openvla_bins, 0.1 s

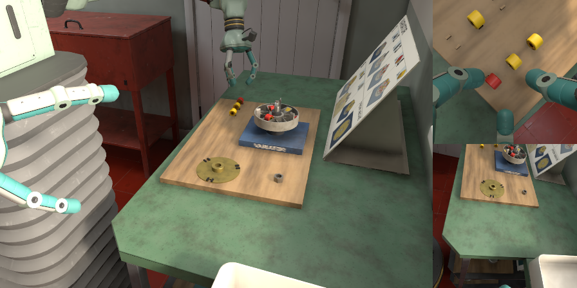R -177 -9 420, 49 -3 87, 78 45 -43, 142, tips 0 -82 147, 71 41 147, -71 41 147. L 66 -193 1099, 7 99 9, -51 11 -86, 45, tips 0 30 147, 26 -15 147, -26 -15 147. Base. Camera 1323, -3 -85 -52

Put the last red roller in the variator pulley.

128 128 128 128 128 128 255 128 128 128 128 128 128 128 128 128 127 130 129 140 142 116 79 128 128 128 128 128 128 128 128 128 128 128 128
